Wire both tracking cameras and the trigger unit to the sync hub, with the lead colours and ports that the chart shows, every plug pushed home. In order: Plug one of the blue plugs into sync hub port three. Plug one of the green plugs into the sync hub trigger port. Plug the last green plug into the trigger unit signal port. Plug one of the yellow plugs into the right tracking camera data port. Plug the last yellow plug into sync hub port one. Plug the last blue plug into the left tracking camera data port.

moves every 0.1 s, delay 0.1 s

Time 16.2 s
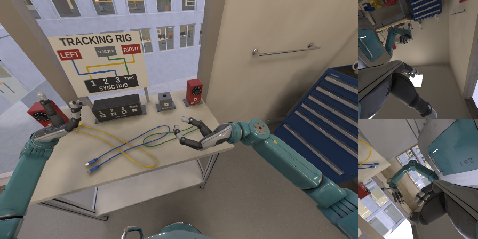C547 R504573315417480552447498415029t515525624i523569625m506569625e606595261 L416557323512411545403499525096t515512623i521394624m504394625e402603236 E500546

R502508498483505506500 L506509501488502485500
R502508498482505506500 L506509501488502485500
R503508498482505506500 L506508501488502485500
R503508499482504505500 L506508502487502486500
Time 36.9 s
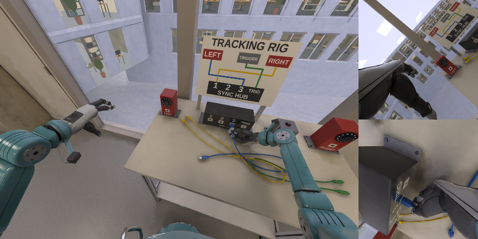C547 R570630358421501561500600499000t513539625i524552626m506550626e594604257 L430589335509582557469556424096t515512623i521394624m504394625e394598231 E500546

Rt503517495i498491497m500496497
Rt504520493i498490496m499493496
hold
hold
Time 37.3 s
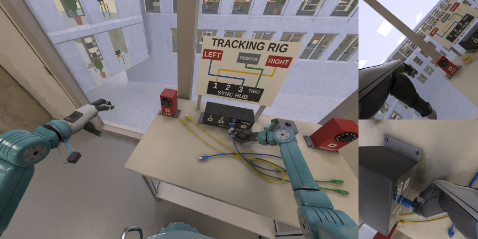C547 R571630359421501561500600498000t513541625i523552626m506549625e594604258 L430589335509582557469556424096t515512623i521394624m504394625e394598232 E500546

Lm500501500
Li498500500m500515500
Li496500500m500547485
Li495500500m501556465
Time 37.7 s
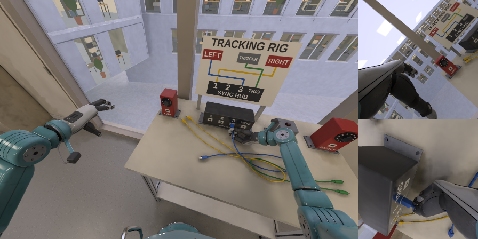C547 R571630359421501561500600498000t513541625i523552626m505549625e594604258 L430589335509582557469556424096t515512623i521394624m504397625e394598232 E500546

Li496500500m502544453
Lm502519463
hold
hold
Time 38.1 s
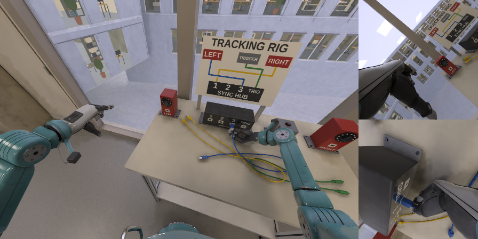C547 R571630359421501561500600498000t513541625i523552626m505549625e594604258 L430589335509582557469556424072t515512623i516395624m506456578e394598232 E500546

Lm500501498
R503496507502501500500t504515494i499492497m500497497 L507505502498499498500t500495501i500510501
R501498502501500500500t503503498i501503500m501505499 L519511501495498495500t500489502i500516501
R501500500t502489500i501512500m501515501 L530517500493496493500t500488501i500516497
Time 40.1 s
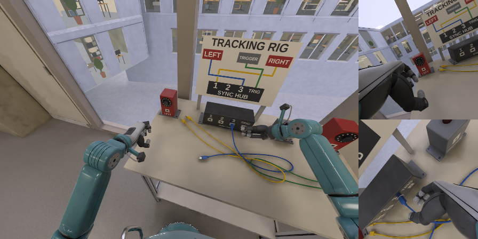C547 R580620350417539541551583525029t515525624i524569625m506569625e610596252 L470611332532589533501535406014t517474606i517433608m506457574e429614236 E500546

R501491498511486493500 Lt501499500i500499500
R500491498511486493500
R499491498512486493500
R499490498512486493500
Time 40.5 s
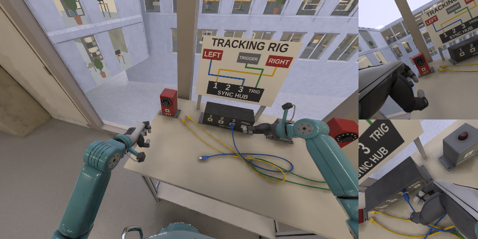C547 R580616348414542528551571549029t515525624i524569625m506569625e613594250 L470611332532589533501535406013t517473606i517433607m506456574e429614236 E500546

R499491497512487492500
R498491497512487492500
R497491497512487492500
R497491497512488491500
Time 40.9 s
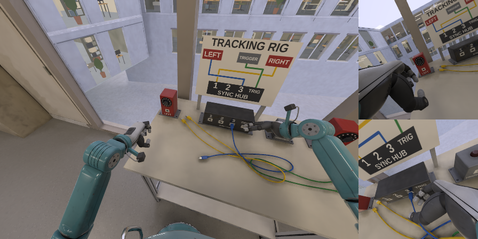C547 R580613347414547519546554571029t515525624i524569625m506569625e615593248 L470611332532589533501535406013t518473606i517433607m506456574e429614236 E500546

R497491497512488491500
R497491497512488491500
R497490497512488491500
R497490497512488490500
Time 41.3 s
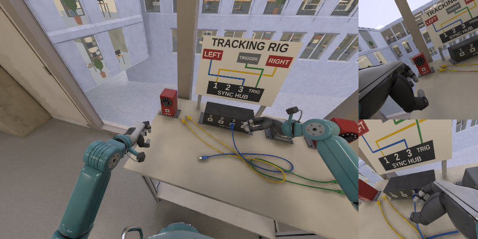C547 R578609345418556513537534587029t515525624i524569625m506569625e617591246 L470611332532589533501535406013t518473606i517433607m506456574e429614236 E500546

R497491497512489490500
R497491497512489490500
R497491496512489490500
R497491496513489490500
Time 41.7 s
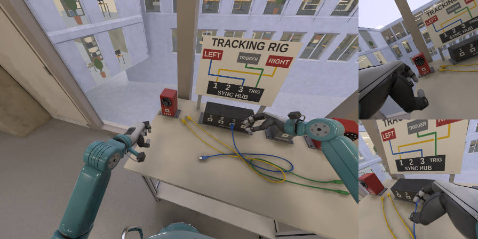C547 R577605343427567511523510597029t515525624i524569625m506569625e619589245 L470611332532589533501535406013t518473606i517433607m506456574e429614236 E500546

R496491496513490490500
R496491496513490489500
R496491496513490489500
R497490496512491489500
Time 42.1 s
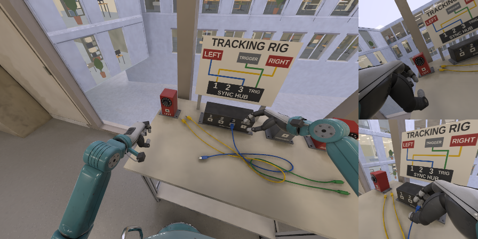C547 R576601342436576514507487599029t515525624i524569625m506569625e621588242 L470611332532589533501535406013t518473606i517433607m506456574e429614236 E500546

R497491496512491489500
R496492495513491489500
R496491495513492489500
R496491496513492488500
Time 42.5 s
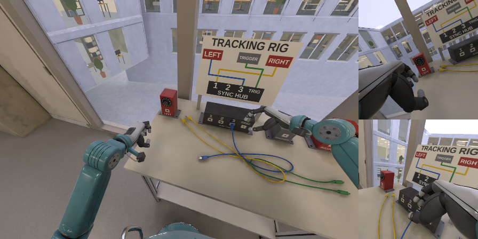C547 R575598340446581520492471595029t515525624i524569625m506569625e622586241 L470611332532589533501535406013t518473606i517433607m506456574e429614236 E500546

R496491496513491488500
R496492495513492488500
R496492495513493488500
R496492495513493487500
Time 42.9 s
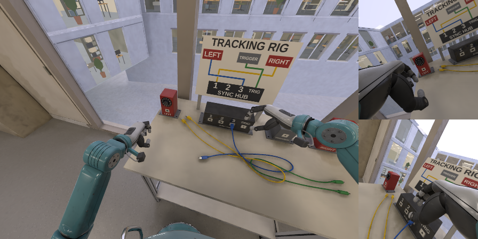C547 R574594339458585531474456586029t515525624i524569625m506569625e624585238 L470611332532589533501535406013t518473606i517433607m506456574e429614236 E500546

R496492495513493487500
R496492495513493488500
R496492495513494488500
R497494496510495490500
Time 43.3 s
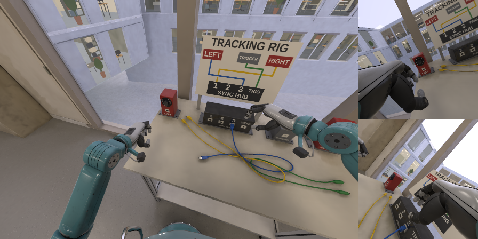C547 R573591337470584545457446572029t515525624i524569625m506569625e625583235 L470611332532589533501535406013t518473606i517433607m506456574e429614236 E500546

R499497498505497495500
hold
hold
hold
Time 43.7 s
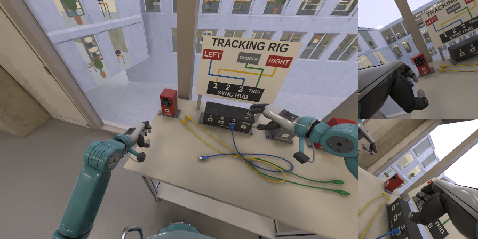C547 R572589336475582552449444565029t515525624i524569625m506569625e626582234 L470611332532589533501535406013t518473606i517433607m506456574e429614236 E500546

hold
B500498499
B499491495
B498482489
B497473483
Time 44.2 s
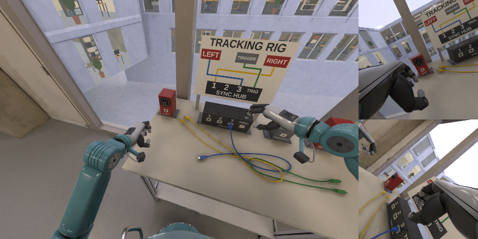C547 R573589336475582551449444565029t515525624i524569625m506569625e627582234 L470611332532589533501535406013t518473606i517433607m506456574e430614236 E500546

B497465478
B496458474
B495451470
B494445466
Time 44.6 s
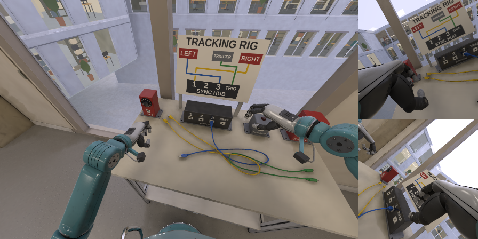C547 R573589336475582551449444565029t515525624i524569625m506569625e624582235 L470611332532589533501535406013t518473606i517433607m506456574e427614235 E500546

B493440463
B492437461
B492435460
B492434459
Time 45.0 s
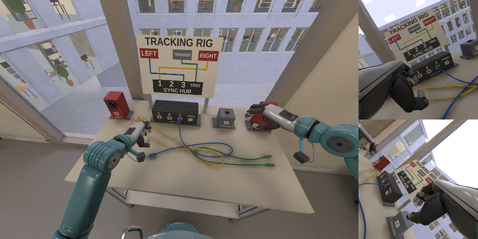C547 R572589336475582551449444565029t515525624i524569625m506569625e622582236 L470611332532589533501535406013t518473606i517433607m506456574e426614235 E500546

B492433458
B492435459
B493437461
B493441464
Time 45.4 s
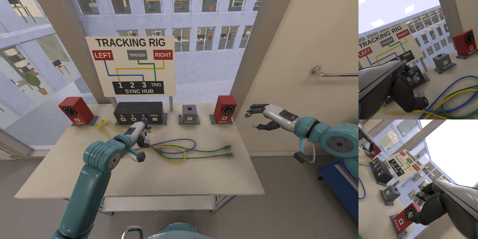C547 R572589336475582551449444565029t515525624i524569625m506569625e622582236 L470611332532589533501535406013t518473606i517433607m506456574e425614235 E500546

B494446467
B495452470
B496459474
B496466479
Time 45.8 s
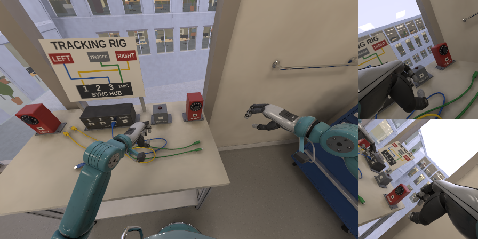C547 R572589336475582551449444565029t515525624i524569625m506569625e623582235 L470611332532589533501535406013t518473606i517433607m506456574e427614235 E500546

B497475484
B499483489
B500492495
hold
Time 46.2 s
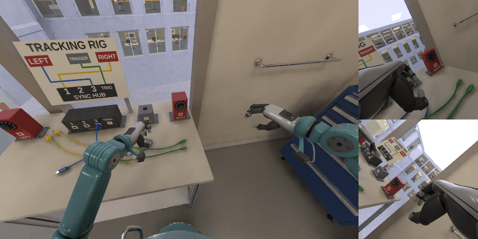C547 R572589336475582551449444565029t515525624i524569625m506569625e626582234 L470611332532589533501535406013t518473606i517433607m506456574e429614236 E500546

hold
hold
hold
hold
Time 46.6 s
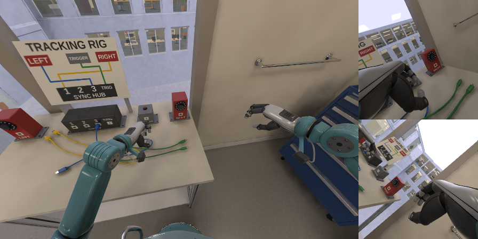C547 R572589336475582551449444565029t515525624i524569625m506569625e626582234 L470611332532589533501535406013t518473606i517433607m506456574e430614236 E500546

Le486497504
Le468492510
Le459487515
Le459483517
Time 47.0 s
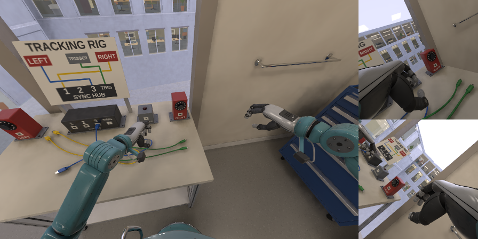C547 R572589336475582551449444565029t515525624i524569625m506569625e626582234 L470611332532589533501535406013t518473606i517433607m506456574e423613238 E500546

Le461480518
Le464478519
Le467476520
Le470475520
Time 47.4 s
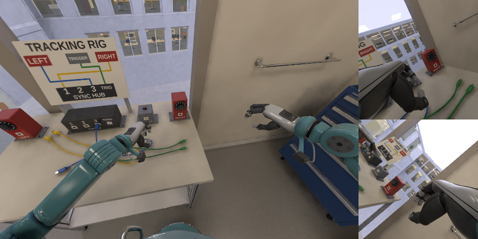C547 R572589336475582551449444565029t515525624i524569625m506569625e626582234 L470611332532589533501535406013t518473606i517433607m506456574e406605245 E500546

Le474475519
Le484483513
hold
hold
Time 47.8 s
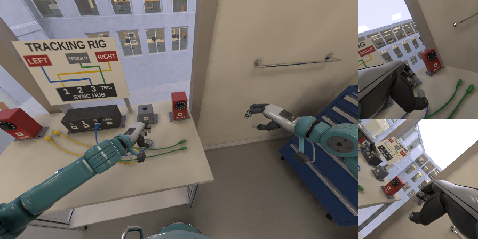C547 R572589336475582551449444565029t515525624i524569625m506569625e626582234 L470611332532589533501535406013t518473606i517433607m506456574e396595253 E500546

hold
L515506500496497495500
L530513499491495490500
L537517499489494488500
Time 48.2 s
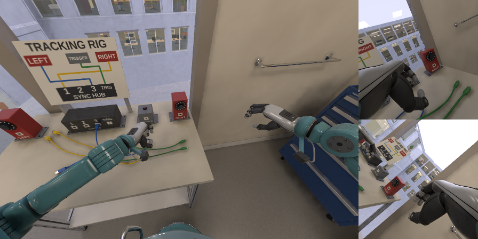C547 R572589336475582551449444565029t515525624i524569625m506569625e626582234 L475613332536588531506531405013t518473606i517433607m506456574e398597253 E500546

L537518499489493487500
L534522499489493487500e534517500
L530526500489493488500e529513497
L522529501490493489500e522510494
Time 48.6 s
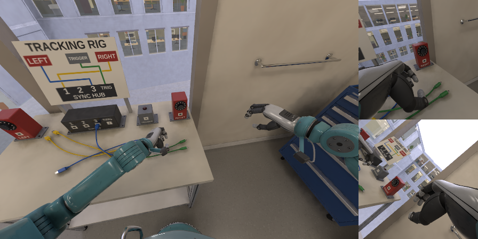C547 R572589336475582551449444565029t515525624i524569625m506569625e626582234 L492623332551584519521509403013t518473606i517433607m506456574e417607254 E500546

L514528501492495490500
L506518501496497494500
hold
hold
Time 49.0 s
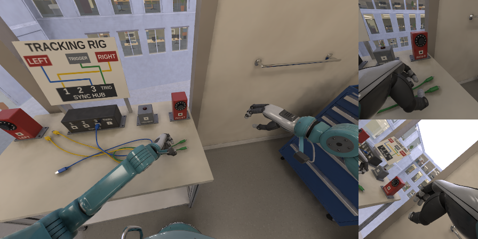C547 R572589336475582551449444565029t515525624i524569625m506569625e626582234 L496631332558580516526500404013t518473606i517433607m506456574e421609252 E500546

hold
hold
hold
L499500500
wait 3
L515503507
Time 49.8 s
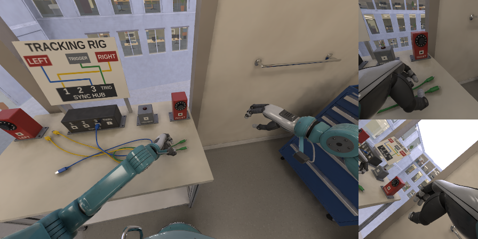C547 R572589336475582551449444565029t515525624i524569625m506569625e626582234 L496631332558580516526500404013t518473606i517433607m506456574e421609252 E500546

L529507513499500500500
L528515511
L518522506500501500500
L509522501
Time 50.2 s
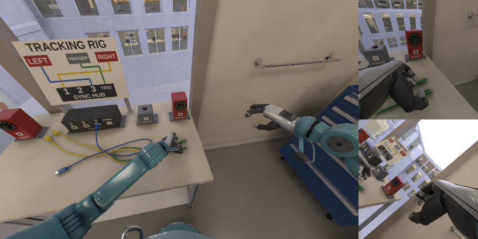C547 R572589336475582551449444565029t515525624i524569625m506569625e626582234 L505636336558580515526499403013t518473606i517433607m506456574e430610255 E500546

L505518497
L503513496
L502510496
hold
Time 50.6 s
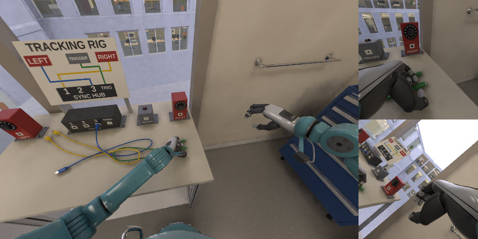C547 R572589336475582551449444565029t515525624i524569625m506569625e626582234 L507643335558580515525500403013t518473606i517433607m506456574e432611254 E500546

Le498499502
L500501500m500501500
hold
hold
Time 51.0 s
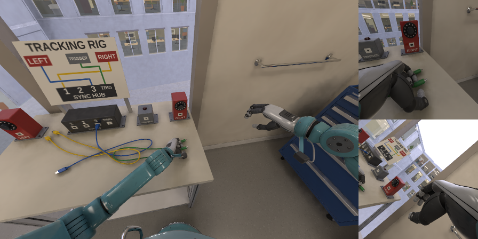C547 R572589336475582551449444565029t515525624i524569625m506569625e626582234 L508644335558580515526500403013t518473606i517433607m506456574e432611254 E500546

hold
Lm500500501
hold
hold
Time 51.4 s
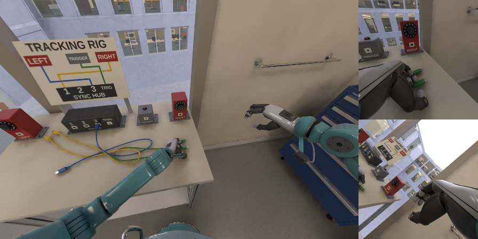C547 R572589336475582551449444565029t515525624i524569625m506569625e626582234 L508644335558580515526500403013t518473606i517433607m506457574e432611254 E500546

Lt500497500i500503500
Lt500495500i500505500
hold
Li500502500
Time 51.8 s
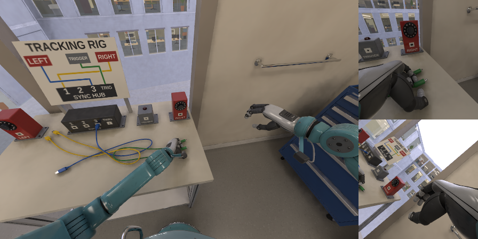C547 R572589336475582551449444565029t515525624i524569625m506569625e626582234 L508644335558580515526500403010t518471606i517435608m506457574e432611254 E500546

Li500499500
Lt500499500
Lt500498500
Lt500497500
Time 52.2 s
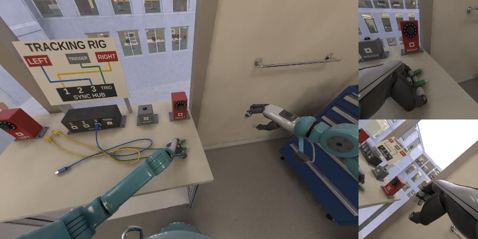C547 R572589336475582551449444565029t515525624i524569625m506569625e626582234 L508644335558580515526500403006t518468606i518436608m506457574e432611254 E500546

Lt500497500
hold
hold
Lt500499500
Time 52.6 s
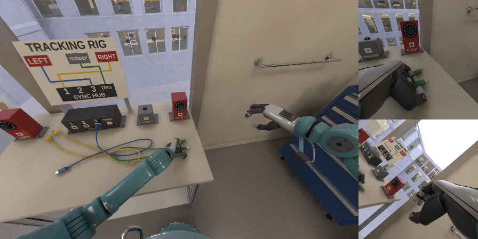C547 R572589336475582551449444565029t515525624i524569625m506569625e626582234 L508644335558580515526500403003t518464606i518435608m506457574e432611254 E500546

hold
Lt500499500
Lt500501499i500503499m500499500
Lt501494496i502510496m500500498
Lt502486491i503517491m500500497
Lt503482489i504518489m500500497
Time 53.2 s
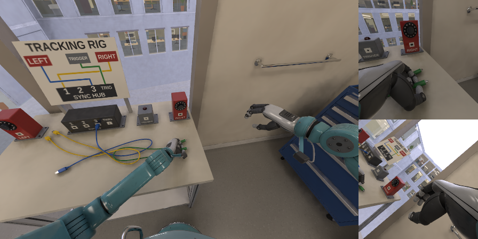C547 R572589336475582551449444565029t515525624i524569625m506569625e626582234 L508644335558580515526500403000t518463605i518440606m506457572e432611254 E500546

Lt502486492i503513493m500500497
Lt502484491i503514493m500500497
Lt501487492i502513493m500500497
Lt501491494i499509495m500500497
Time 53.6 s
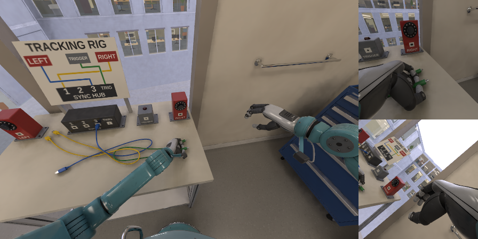C547 R572589336475582551449444565029t515525624i524569625m506569625e626582234 L508644335558580515526500403000t518462605i520440606m506457569e432611254 E500546

Lt501493496i500507497m500500497
Lt501493496m500500497
Lm500500497
hold
